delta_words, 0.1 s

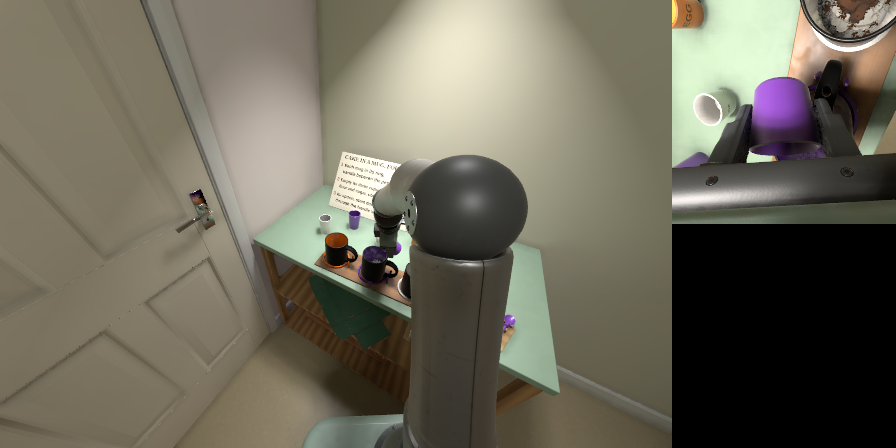R 183 525 535, 23 94 24, -22 29 -93, 51. Camera 668, 0 63 78, 100 0 0

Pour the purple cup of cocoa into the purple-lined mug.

R left 2 up 2 away 1 tipright 9 close 10
